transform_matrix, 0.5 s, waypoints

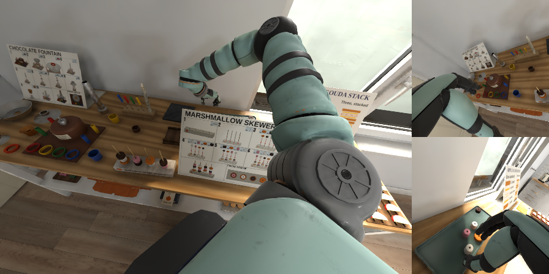R 520 -435 181, 28 -17 -95, -52 -85 -1, 40, tips 12 13 104, 18 65 105, 3 66 105. L 414 146 519, 0 0 -100, -100 0 0, 81, tips 13 10 103, 18 -89 104, 3 -90 105. Base. Head -39 47. Camera 108 -50 607, 46 -43 -78, -62 -78 6
right matrix: 0.804 -0.525 0.278 0.520 -0.498 -0.851 -0.165 -0.435 0.324 -0.006 -0.946 0.181; gripper: 0.040; thumb: 0.012 0.013 0.104; index: 0.018 0.065 0.105; middle: 0.003 0.066 0.105
left matrix: 0.001 -1.000 0.002 0.414 -1.000 -0.001 0.000 0.146 0.000 -0.002 -1.000 0.519; gripper: 0.081; thumb: 0.013 0.010 0.103; index: 0.018 -0.089 0.104; middle: 0.003 -0.090 0.105
base: 0.000 0.000 0.000
head: -0.676 0.812

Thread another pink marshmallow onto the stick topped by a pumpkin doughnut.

right matrix: 0.755 -0.601 0.261 0.485 -0.568 -0.799 -0.198 -0.556 0.327 0.001 -0.945 0.059; thumb: 0.012 0.012 0.104
left matrix: 0.001 -1.000 0.002 0.415 -1.000 -0.001 0.001 0.145 -0.001 -0.002 -1.000 0.519
